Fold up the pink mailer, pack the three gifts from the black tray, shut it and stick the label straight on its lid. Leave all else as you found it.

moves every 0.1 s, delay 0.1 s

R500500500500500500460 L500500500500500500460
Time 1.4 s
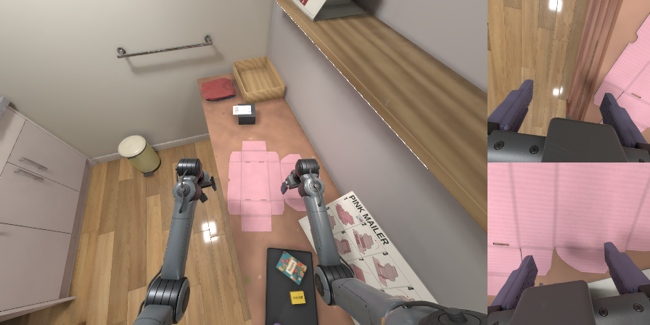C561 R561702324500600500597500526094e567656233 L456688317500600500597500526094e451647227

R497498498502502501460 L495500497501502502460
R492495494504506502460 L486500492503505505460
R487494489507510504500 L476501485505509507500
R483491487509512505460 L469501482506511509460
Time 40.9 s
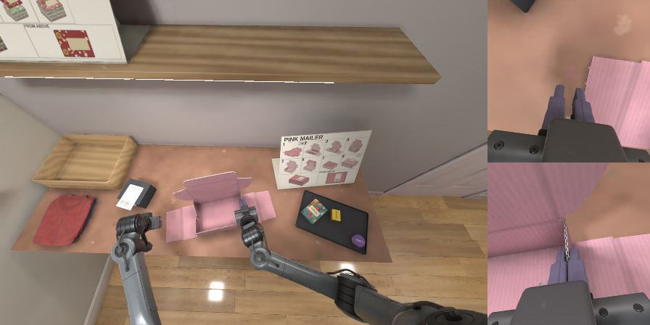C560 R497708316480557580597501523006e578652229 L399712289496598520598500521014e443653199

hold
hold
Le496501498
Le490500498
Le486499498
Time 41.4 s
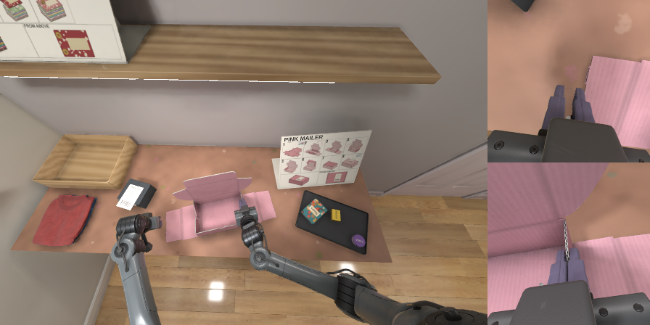C560 R497708316480557580597501523006e578652229 L399712289496598520598500521014e442653199

L500500499501500500500e484498498
Le482498499
Le480497500
Le478496501
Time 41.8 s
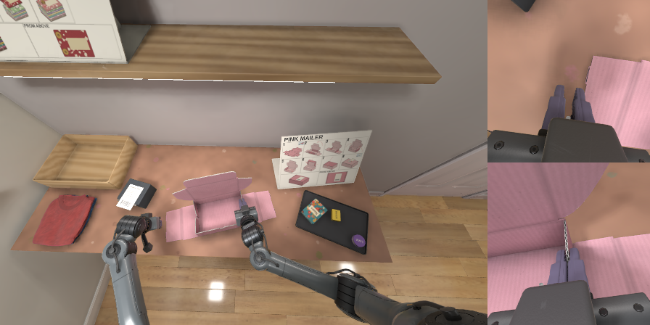C560 R497708316480557580597501523006e578652229 L399712289495598521598500521014e435652198

L500501499e476495501
L500502500500500499486e476494501
L505508500e482495499
L510517500
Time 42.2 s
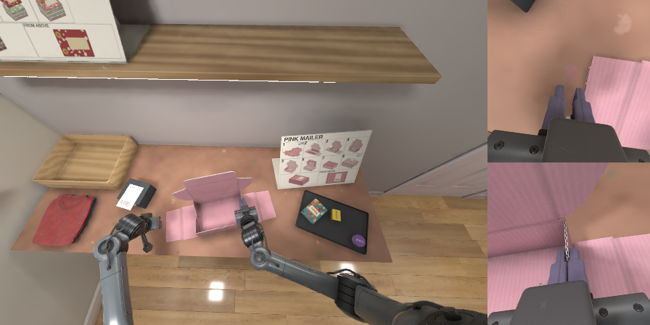C560 R497708316480557580597501523006e578652229 L399712289495598521598500521014e425650197

L509517499499499500500
L504511499
L503505500
L504502500
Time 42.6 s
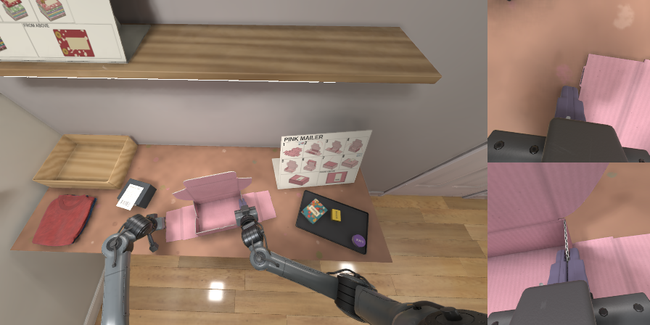C560 R497708316480557580597501523006e578652229 L402718289496598520598500522000e422649196

L505501500
L505500500
L504497500501500500500
L504493500503501500500
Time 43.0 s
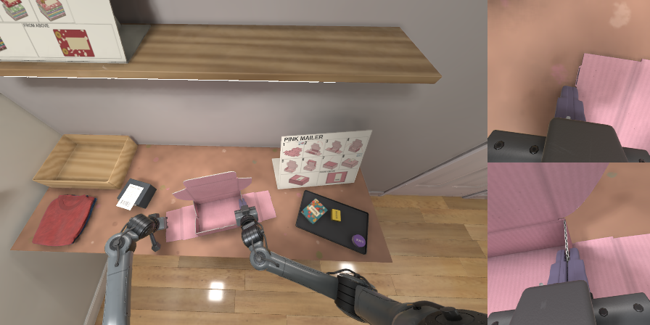C560 R497708316480557580597501523006e578652229 L404718290495598520598500522000e422649196

L504488500508501501500
L506485500513500502500
L509483501515500497500e493497470
L512482502515500491500e501499478
